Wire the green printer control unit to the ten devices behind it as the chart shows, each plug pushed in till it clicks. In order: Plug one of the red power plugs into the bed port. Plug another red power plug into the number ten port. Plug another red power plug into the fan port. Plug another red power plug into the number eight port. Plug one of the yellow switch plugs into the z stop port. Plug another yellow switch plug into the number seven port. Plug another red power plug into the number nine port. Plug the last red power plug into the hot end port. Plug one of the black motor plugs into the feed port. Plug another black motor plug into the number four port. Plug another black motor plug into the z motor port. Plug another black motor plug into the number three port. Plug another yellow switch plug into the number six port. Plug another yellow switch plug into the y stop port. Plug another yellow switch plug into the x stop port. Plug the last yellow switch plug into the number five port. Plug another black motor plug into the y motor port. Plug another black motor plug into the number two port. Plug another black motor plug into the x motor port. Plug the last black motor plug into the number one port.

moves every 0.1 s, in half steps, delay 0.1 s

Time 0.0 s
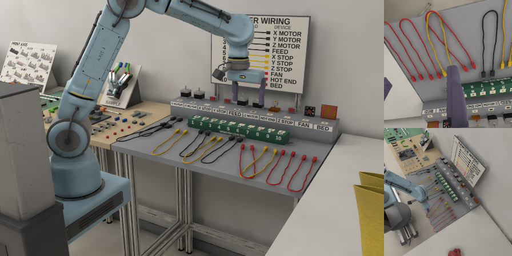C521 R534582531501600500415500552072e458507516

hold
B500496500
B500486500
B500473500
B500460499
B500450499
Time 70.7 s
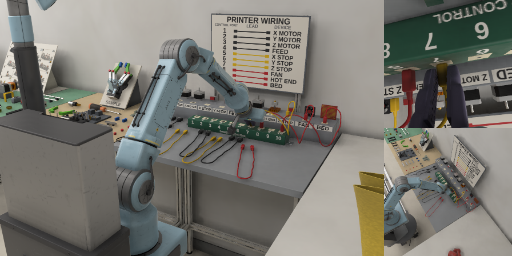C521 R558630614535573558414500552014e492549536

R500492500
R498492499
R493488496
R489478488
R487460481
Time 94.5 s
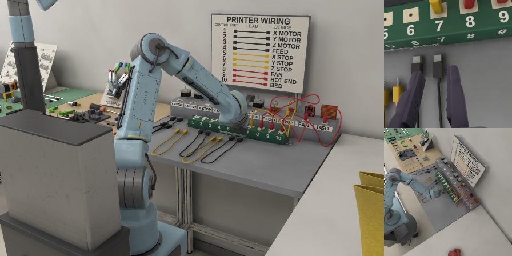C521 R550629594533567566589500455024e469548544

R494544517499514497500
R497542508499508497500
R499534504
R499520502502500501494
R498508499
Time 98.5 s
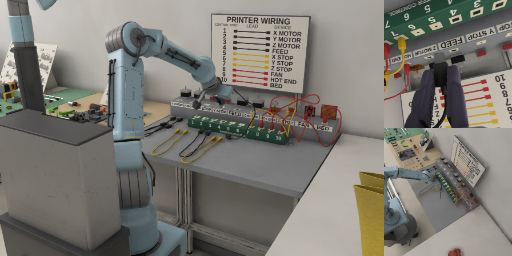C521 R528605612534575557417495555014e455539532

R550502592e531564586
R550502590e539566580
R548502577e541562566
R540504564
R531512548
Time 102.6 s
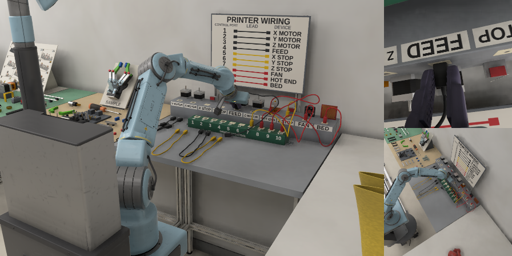C521 R547620644534574558414499552014e472565561

R500498500
R498492499
R496494499
R493488496
R489476488
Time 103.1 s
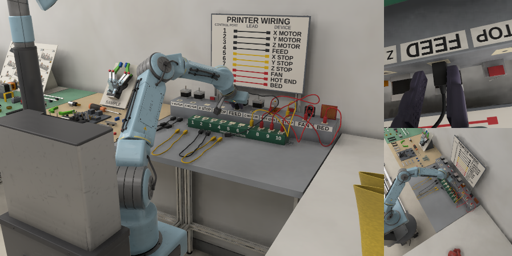C521 R546619644534574558414499552025e470565560

R487458481
R486446479
R490444478501502504500
R487452475500504513500
R476464452498516539500
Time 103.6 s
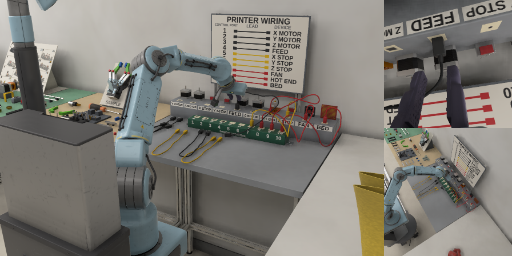C521 R543607638533575558415496552025e467557554

R464476425493528565506
R460496405487538578500e514474469
R460514398478544585500e523482476
R467540409469548587500e541504497
R483560431462548582500e558530521
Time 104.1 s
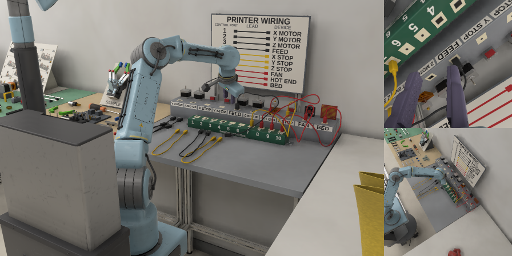C521 R533606616495590544452459578031e472551547

R499572464456548576500
R516570489449546572500
R525552508451536558500
R525528519461528542500
R524514523466522533500
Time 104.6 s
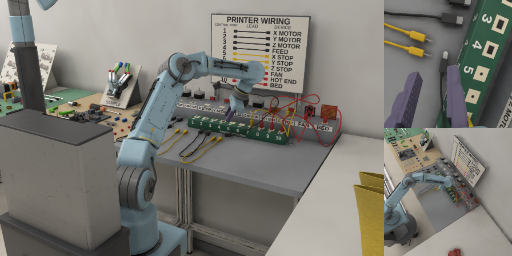C521 R535620611452586518509484598031e495571558

R520510521479514520500
R515506518490506511500
R505502510497502503500
hold
R499500502
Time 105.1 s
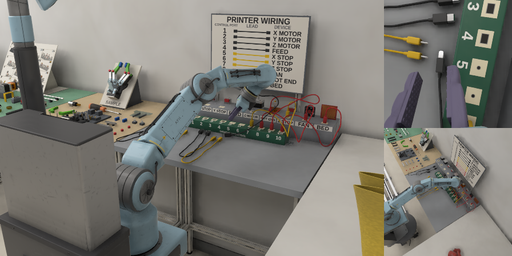C521 R539622615442581511519500598031e506582559

hold
hold
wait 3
R500502500
hold
hold
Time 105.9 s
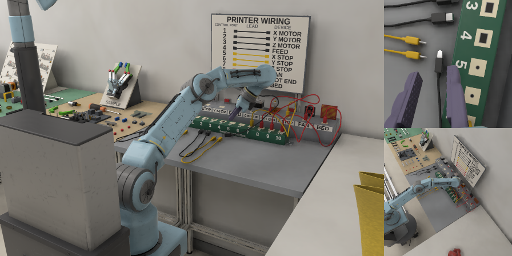C521 R539622616442581511519500598031e506582559

hold
R499500497504506499487
R497500495509514497500
R492502493515524492500
R492506491518530491500e427452505
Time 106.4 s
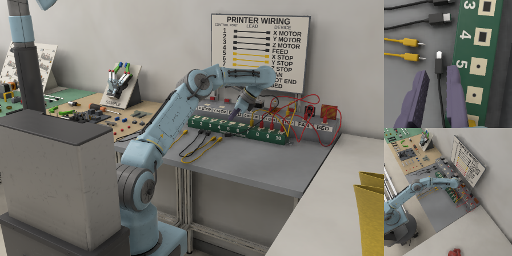C521 R539622615445581519526495596018e502579559

R491510489520532492500
R493520489520532492500
R495528490515526492500
R497536495508516496500
R501540498503506499500
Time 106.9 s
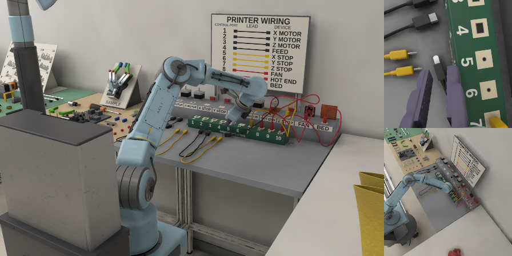C521 R537629612459579546550477583018e484569560

R498542499
R498536499
R500530500500500500500
R500522500
R500514500
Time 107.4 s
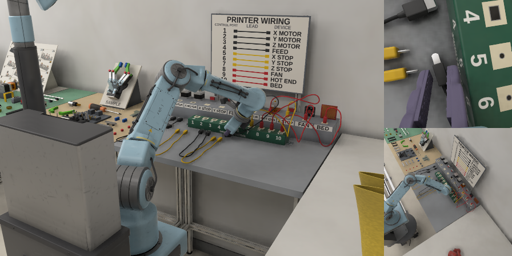C521 R537638612460579547551476583018e485572563

R500506500500502500497
R501502498500504500500
R499500497499514502500
R501502498496532507500e473504510
R501502496496544520500
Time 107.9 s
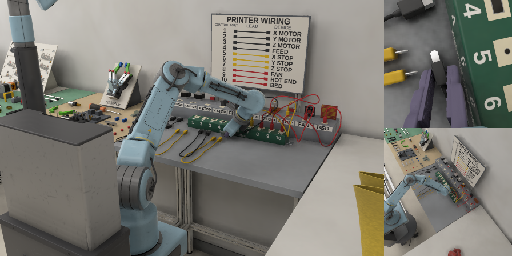C521 R537639612463578550558478579015e483572563

R499502496498546533500
R501502496502538539500
R500504500509522537500
R500502500512510527500
R501500498508504513500
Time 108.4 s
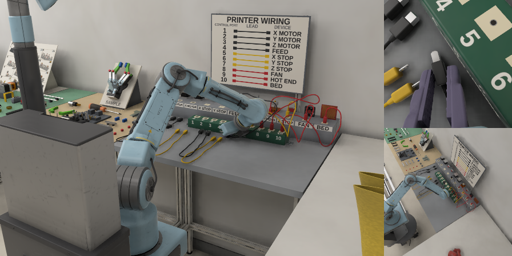C521 R537639611458564564583500556015e486574563

R498500499504500506492
R498500499501500503492
R498500499502500501492
R498500499500500500494
R500500500500500500494
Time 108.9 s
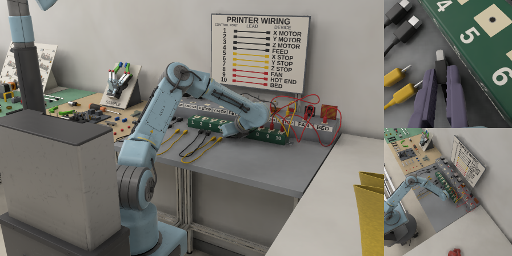C521 R536639611456562566583500555012e487574563

R500500500500500500494
hold
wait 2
R500488500e493498502
R500472500
R499452502497500495500
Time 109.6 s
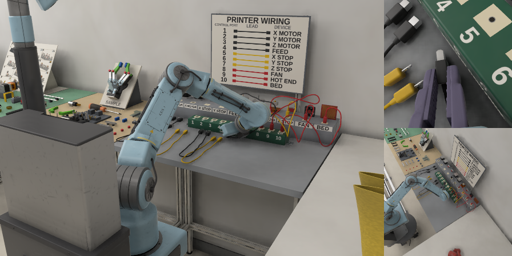C521 R536637611456562565583501555011e486573563

R501438503492498487500
R501432509478496463500
R500438519463492441500e413490514
R495440534449488431500e405514527
R494440544442486426500e417532536
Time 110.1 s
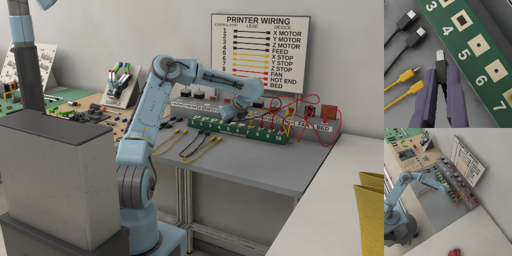C521 R537623613472580553580489559011e475568562

R492450550440484427500e439548539
R492464550440484434500e468562540
R493482548439486442500e491572539
R492498537444488452500e510572539
R493508534446490459500
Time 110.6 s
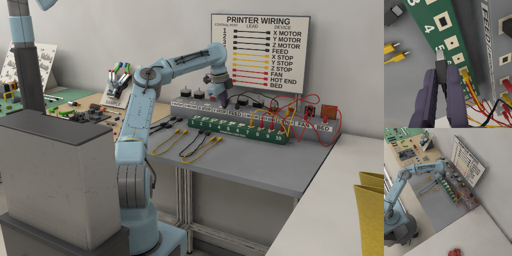C521 R535611626530595496559485579011e463584574

R495520528452492465500
R497536522458492474500
R498548514473496485500
R501548504
R500536500499500497500
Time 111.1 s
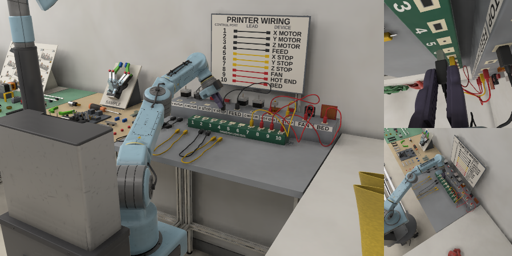C521 R533619632552579468552500585011e468599579

R500524500
R500512500
hold
R500500500
hold
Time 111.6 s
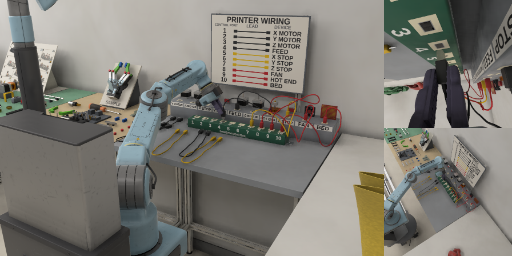C521 R533623632553579468552500585011e466601579

hold
hold
hold
hold
hold
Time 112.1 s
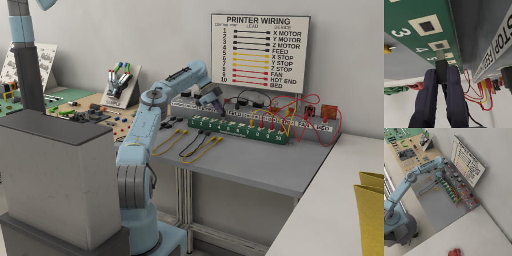C521 R533623632553579468552500585011e466601579

R501504498
R501508498503498499500
R500508500
R498508499
R500510500
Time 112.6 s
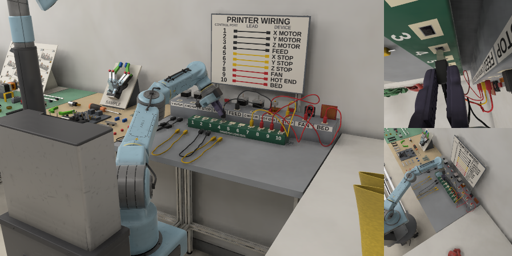C521 R533624631553579469552499586011e463601580

R500510500
R500514500
R500518500
R500522500
R500522500
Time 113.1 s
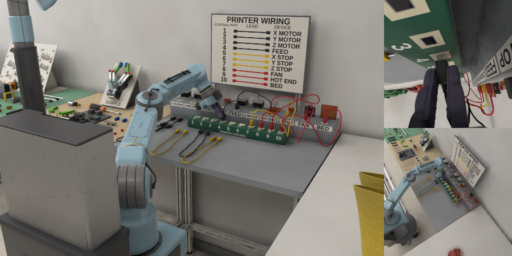C521 R533627631554579469551498586011e462602580

R500524500
R500522500
R500520500
R500518500
R500514500
R500508500
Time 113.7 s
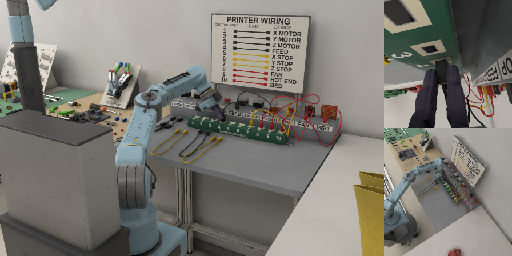C521 R533628631554578469551498586011e461603580

R500502500
R500498500
hold
hold
hold
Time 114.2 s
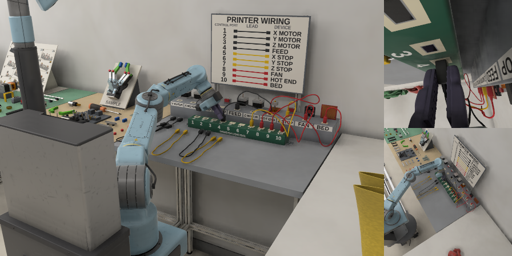C521 R533628631553579469552499586011e462602580

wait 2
R500506500
R500512500500500500511
R500508500
R500500500
R500490500
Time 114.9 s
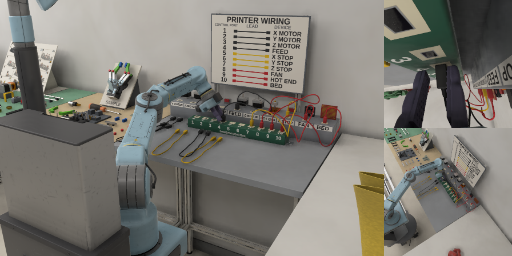C521 R533629631553579469552499586022e462603580

R499494502
R496492505
R491484508
R486470510
R482458509
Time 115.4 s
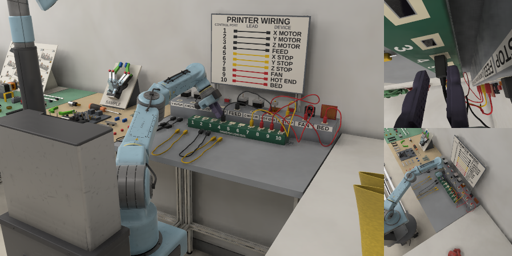C521 R532625633553579469552499586022e465601580

R478450497
R471450480
R466460463e424470494
R466468451
R466476444
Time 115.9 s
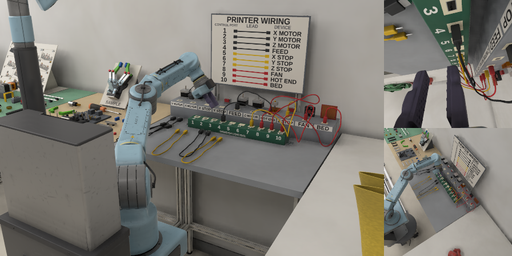C521 R524613626553579469551499586022e451593577

R469484448
R476492458
R487496477
R496500492
hold
